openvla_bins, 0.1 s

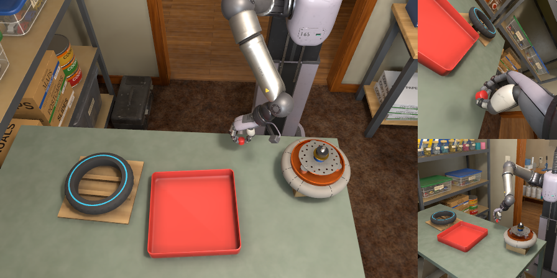R 104 2 1090, 1 59 81, -98 -16 13, 14, tips 13 25 104, 19 52 105, 5 52 105, -9 37 46. Base. Camera 984, 0 -58 -81

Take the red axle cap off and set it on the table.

111 128 140 128 138 142 0 128 128 128 128 128 128 128 128 128 128 128 128 128 128 128
